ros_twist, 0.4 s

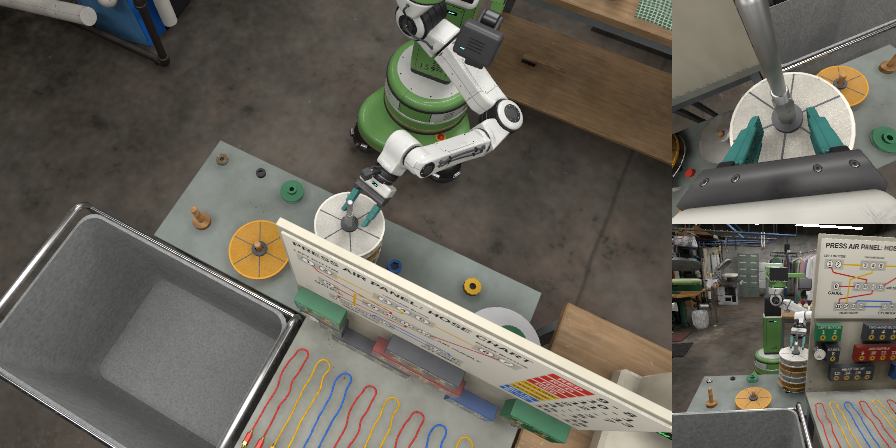R 884 65 275, 76 -23 -61, -29 -96 0, 62. Base. Camera 1382 263 1548, -33 -17 -93, -44 90 -1

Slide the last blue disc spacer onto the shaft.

twist: {linear: {x: -0.125, y: 0.170, z: 0.008}, angular: {x: 0.01, y: 0.00, z: 0.17}}
gripper: {position: 0.062}
cmd_vel: {linear: {x: 0.000, y: 0.000}, angular: {z: 0.000}}
